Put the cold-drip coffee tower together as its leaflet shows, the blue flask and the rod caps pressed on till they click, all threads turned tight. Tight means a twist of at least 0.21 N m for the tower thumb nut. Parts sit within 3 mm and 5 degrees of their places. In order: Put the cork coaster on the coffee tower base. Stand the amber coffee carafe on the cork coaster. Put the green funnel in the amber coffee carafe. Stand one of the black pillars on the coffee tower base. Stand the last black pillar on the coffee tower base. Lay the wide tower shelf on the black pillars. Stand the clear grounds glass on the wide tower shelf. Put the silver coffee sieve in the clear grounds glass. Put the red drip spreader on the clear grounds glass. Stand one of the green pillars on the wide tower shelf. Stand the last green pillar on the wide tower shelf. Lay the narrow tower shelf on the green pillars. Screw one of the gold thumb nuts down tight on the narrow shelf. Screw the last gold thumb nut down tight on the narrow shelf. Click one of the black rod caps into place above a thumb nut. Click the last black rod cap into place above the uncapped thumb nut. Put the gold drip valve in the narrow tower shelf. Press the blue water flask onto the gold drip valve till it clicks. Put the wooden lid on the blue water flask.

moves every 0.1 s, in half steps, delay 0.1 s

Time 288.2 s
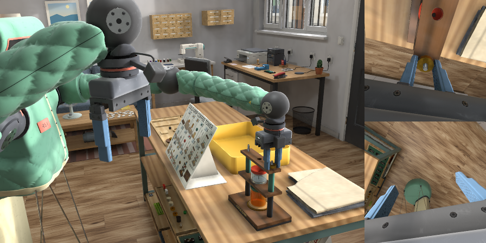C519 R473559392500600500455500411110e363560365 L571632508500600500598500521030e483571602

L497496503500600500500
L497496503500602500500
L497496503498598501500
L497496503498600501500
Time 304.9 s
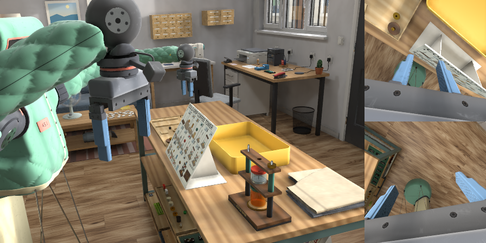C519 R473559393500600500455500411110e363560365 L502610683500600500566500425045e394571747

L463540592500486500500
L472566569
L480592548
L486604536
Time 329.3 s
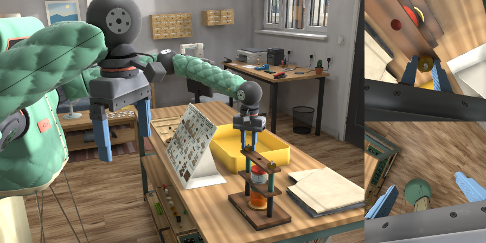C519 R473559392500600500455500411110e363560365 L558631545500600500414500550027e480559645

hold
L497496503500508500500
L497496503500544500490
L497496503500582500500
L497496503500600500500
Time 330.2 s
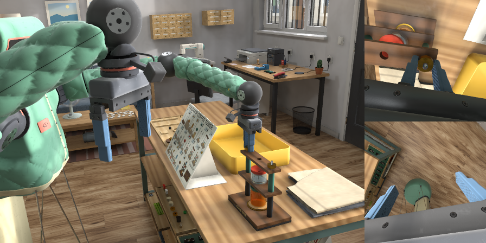C519 R473559392500600500455500411110e363560365 L559631545500600500496500600027e481563646

L497496503500604500500
L497496503500604500500
L495496504500604500500
L495496504500604500500e506516482
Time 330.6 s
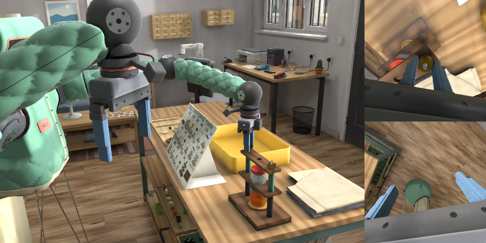C519 R473559392500600500455500411110e363560365 L559631545500600500568500573027e481566647

L495496504500602500500
L495496504500604500500
L497496503501604502500
L497496503501604502500
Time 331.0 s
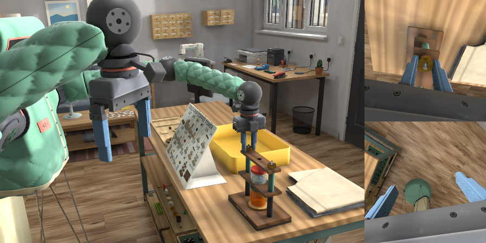C519 R473559392500600500455500411110e363560365 L558631545500600500600500504027e481568647

L498496504500604500500
L498496504500604500500
L498496504500604500500e504510480
L498496504500604500500
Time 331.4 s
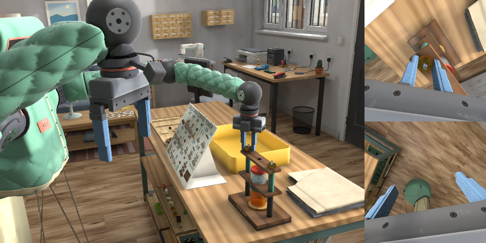C519 R473559392500600500455500411110e363560365 L558631545500600500574500433027e481569647

L498496504501606502500
L498496504501606502500
L498496504500602500500
L498496504500604500500
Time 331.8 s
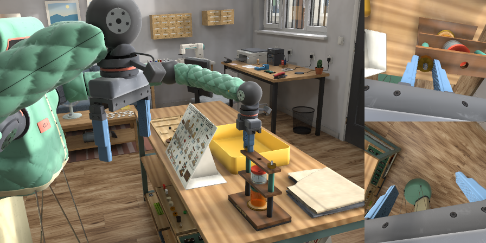C519 R473559392500600500455500411110e363560365 L558631545500600500505500400027e481571647

L498496504500598500500
L498496504500562500500
L497496503500522500500
hold
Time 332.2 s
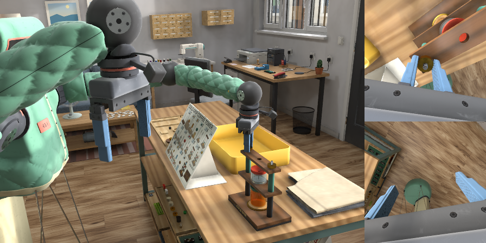C519 R473559392500600500455500411110e363560365 L558631545500600500450500413027e481572648

hold
L497496503500500500511
hold
hold
hold
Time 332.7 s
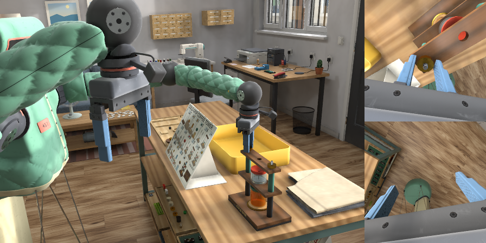C519 R473559392500600500455500411110e363560365 L558631545500600500450500413038e481572648

L498498501500476500500
L498498501500434500500e505498478
L498496501500406500500
L497494503500396500500
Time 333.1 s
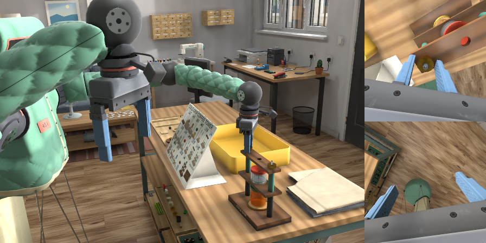C519 R473559392500600500455500411110e363560365 L558631545500600500479500402038e481571647

L497496503500394500500
L498496504500394500500
L498496501500394500500
L498498501500396500500
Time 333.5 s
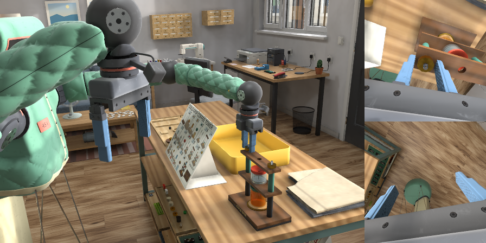C519 R473559392500600500455500411110e363560365 L558631546499600500555501416038e481570647

L497498503500396500500e503500482
L497496503500396500500
L498496501499394498500
L498496501499396498500
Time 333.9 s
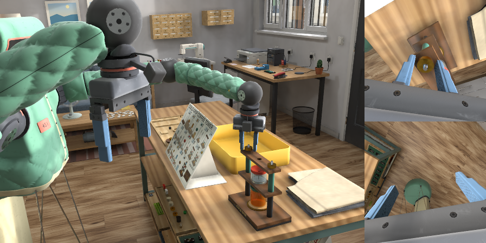C519 R473559392500600500455500411110e363560365 L558631545499600500598501480038e481568647

L497496503500398500500
L497496503500396500500e505494478
L497498503500394500500
L498496501500396500500
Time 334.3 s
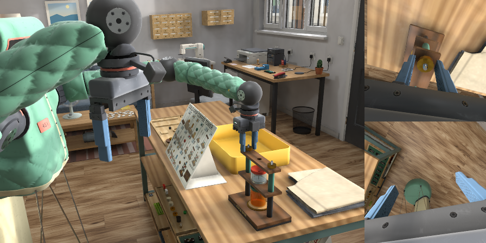C519 R473559392500600500455500411110e363560365 L558631545500600500584500555038e481566647

L497498503500394500500
L497496503500394500500
L497496503500396500500
L498496501500396500500e503494476
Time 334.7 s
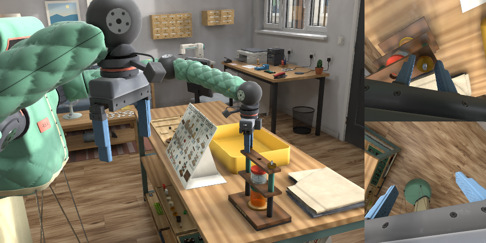C519 R473559392500600500455500411110e363560365 L558631545500600499521501598038e481564647

L498496501500394500500
L497496503500394500500
L497498503500396500500
L497498503500394500500
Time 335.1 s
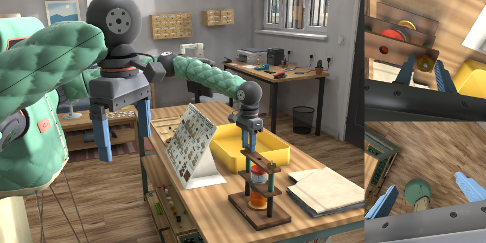C519 R473559392500600500455500411110e363560365 L558631545500600500445500584038e480561646

L498496501500418500500
L498494501500462500500
hold
hold
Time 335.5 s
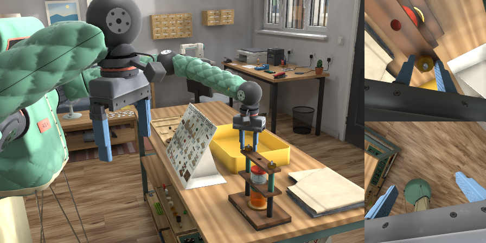C519 R473559392500600500455500411110e363560365 L558631545500600500413500550038e480560646

L497498503500500500482
hold
hold
hold
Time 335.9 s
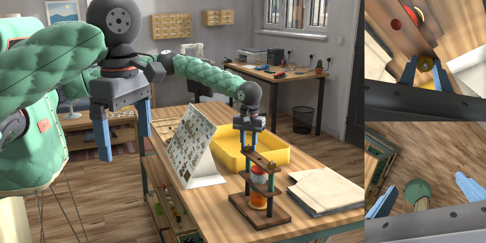C519 R473559392500600500455500411110e363560365 L558631545500600500413500549027e480560646

hold
hold
L497496503500524500500
L497496503500566500490
L497496503500594500500e506516482
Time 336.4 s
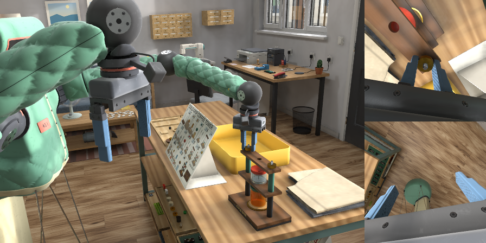C519 R473559392500600500455500411110e363560365 L558631545500600500426500567027e480561646

L497496503500606500500
L497496503500606500500
L497496503500602500500
L497496503500604500500
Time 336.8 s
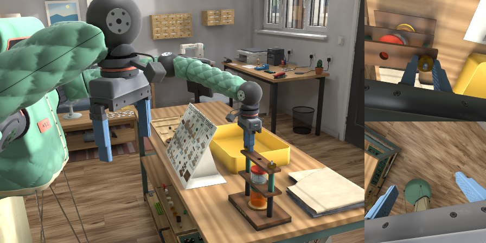C519 R473559392500600500455500411110e363560365 L559631545500600500496500600027e481563646

L497496503500604500500
L497496503500606500500
L497496503500606500500
L497496503500606500500
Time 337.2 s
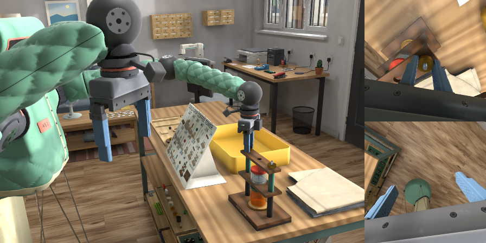C519 R473559392500600500455500411110e363560365 L559631545500600500568500573027e481566647

L497496503500604500500e506514479
L497496503500604500500
L497496503500604500500
L497496503500604500500
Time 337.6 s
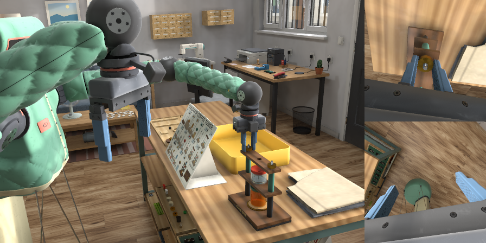C519 R473559392500600500455500411110e363560365 L558631545500600500600500505027e481568647

L497496503500608500500
L498496504500604500500
L498496504500604500500
L498496504500606500500
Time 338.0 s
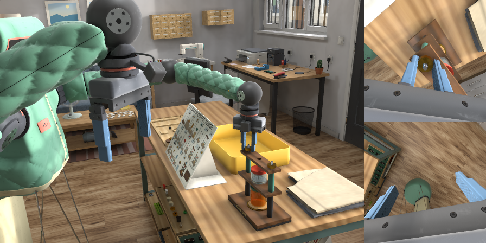C519 R473559392500600500455500411110e363560365 L558631545500600500573500432027e481570647

L498496504500604500500e504510480
L498496504500606500500
L498496504500604500500
L497496503500606500500
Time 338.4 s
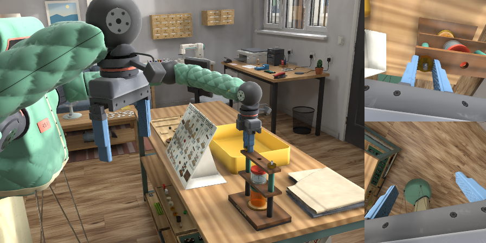C519 R473559392500600500455500411110e363560365 L558631545500600500504500400027e481571647

L497496503500606500500
L497496503500582500500
L497496503500540500500
hold
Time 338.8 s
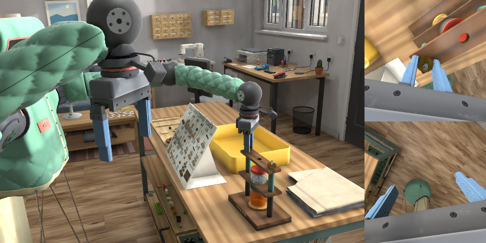C519 R473559392500600500455500411110e363560365 L558631545500600500450500413027e481572648

hold
L497496503500500500511
hold
hold
